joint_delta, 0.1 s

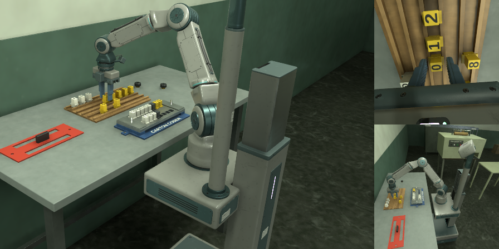R joints 32 36 42 94 -27 60 -72, 594 -21 44, 1 0 -100, -100 -1 -1, 36. Torso joints 430. Base. Camera -621 1141 723, 51 -75 -43, -81 -59 7

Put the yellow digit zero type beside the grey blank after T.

R501499501501501500499476 B500500500
